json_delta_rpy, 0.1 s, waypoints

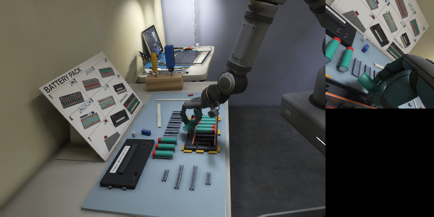R 470 -114 65, 14 -17 -98, 76 -62 21, 14, tips 13 27 104, 17 53 105, 4 53 105. Base. Camera 554 582 481, 0 -89 -45, -99 6 -12

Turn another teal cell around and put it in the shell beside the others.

{"arm": {"position": {"x": -38.5, "y": 9.2, "z": -7.7}, "rotation": {"roll": -2.8, "pitch": 0.5, "yaw": -51.6}, "grip": 0.01, "thumb": {"thumb_x": 0.8, "thumb_y": 9.9, "thumb_z": -3.1}, "index": {"index_x": 0.4, "index_y": -7.3, "index_z": -2.1}, "middle": {"middle_x": 0.2, "middle_y": -4.2, "middle_z": -1.7}}, "base": {"forward": 0.7, "left": -0.7, "turn_left": 0.0}}
